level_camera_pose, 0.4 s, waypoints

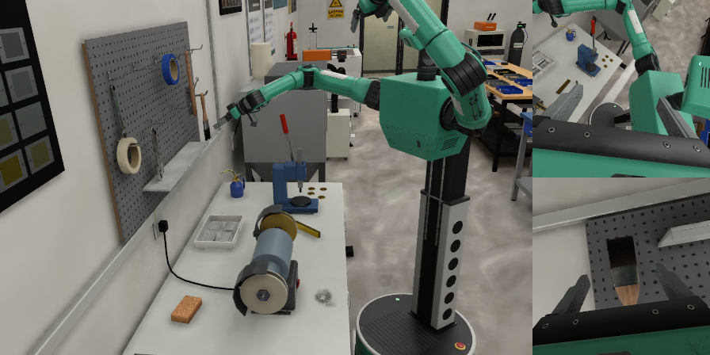R -247 529 2024, -85 52 13, -15 0 -99, 97. L 345 96 1598, -5 66 75, 94 -23 26, 110. Camera 1029, -2 37 93, 100 5 0
R438632756415552513485500401097 L586524649495566575594477526110

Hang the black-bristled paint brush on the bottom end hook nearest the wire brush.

R448630755415552513485500401110 L586524649495566575594478526110
